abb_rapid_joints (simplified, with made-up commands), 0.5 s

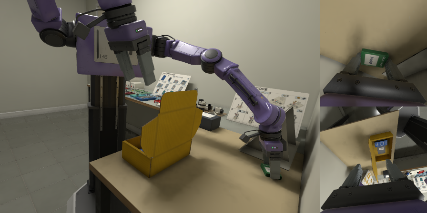R joints 132 13 39 82 8 -72 -64, 528 -28 1071, -15 40 -91, -94 -34 0, 70. L joints 82 34 45 39 -52 -53 67, 637 474 768, 17 19 -97, -74 67 0, 68. Torso joints 782. Base. Camera 930 -166 1106, -86 44 -25, 43 90 9
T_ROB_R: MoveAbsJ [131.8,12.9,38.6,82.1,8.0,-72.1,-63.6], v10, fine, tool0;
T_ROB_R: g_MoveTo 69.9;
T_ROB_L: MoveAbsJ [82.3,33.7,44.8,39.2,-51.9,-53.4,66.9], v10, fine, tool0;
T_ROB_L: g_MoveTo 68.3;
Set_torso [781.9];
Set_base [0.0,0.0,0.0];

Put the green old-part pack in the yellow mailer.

T_ROB_R: MoveAbsJ [131.9,12.9,38.6,82.3,8.0,-72.0,-63.6], v10, fine, tool0;
T_ROB_L: MoveAbsJ [89.2,36.9,41.5,48.6,-54.6,-53.7,71.8], v80, fine, tool0;
T_ROB_L: g_MoveTo 57.3;
Set_base [0.1,0.0,0.0];
